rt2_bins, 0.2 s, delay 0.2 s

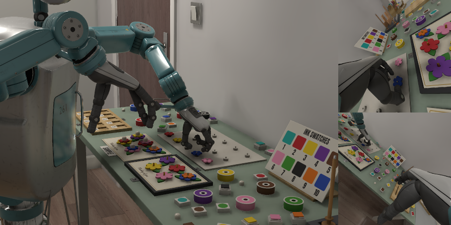R 361 -324 263, 0 0 -100, 86 50 0, 96, tips 15 -12 123, 21 106 124, 4 106 125. L 493 199 21, 0 0 -100, -86 50 0, 20, tips 16 -22 107, 17 -72 107, 6 -43 74. Base. Camera 562 -1302 564, -10 96 -27, 99 10 0

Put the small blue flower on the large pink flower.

0 128 128 128 128 128 128 0 128 128 128 128 128 128 128 128 128 128 128 126 128 128 128 200 128 128 128 128 128 128 128 128 128 128 128 128
